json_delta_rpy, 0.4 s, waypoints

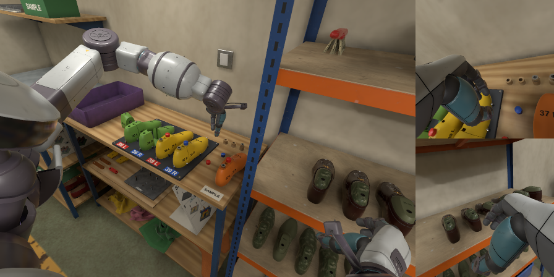R 689 -281 1082, 39 58 -72, 90 -38 19, 80, tips 21 8 153, 30 108 155, 6 108 154. L 759 315 1006, 1 5 -100, -52 -85 -5, 25, tips 21 -35 153, 30 -81 154, 6 -81 155. Base. Camera 268 -335 1514, 47 68 -57, 84 -54 4

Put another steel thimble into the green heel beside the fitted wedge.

{"right": {"position": {"x": 0.4, "y": -0.1, "z": 0.1}, "rotation": {"roll": 0.1, "pitch": 0.0, "yaw": 0.0}, "thumb": {"thumb_x": 0.3, "thumb_y": -0.2, "thumb_z": 0.0}, "index": {"index_x": 0.0, "index_y": 0.2, "index_z": 0.0}, "middle": {"middle_x": 0.0, "middle_y": 0.1, "middle_z": 0.0}}, "left": {"position": {"x": 118.1, "y": -15.1, "z": -13.9}, "rotation": {"roll": -0.6, "pitch": -0.4, "yaw": -24.5}, "thumb": {"thumb_x": 0.2, "thumb_y": 0.0, "thumb_z": 0.0}, "index": {"index_x": 0.0, "index_y": -0.3, "index_z": 0.0}, "middle": {"middle_x": 0.0, "middle_y": 0.5, "middle_z": 0.1}}, "base": {"forward": 0.1, "left": 0.1, "turn_left": 0.0}}
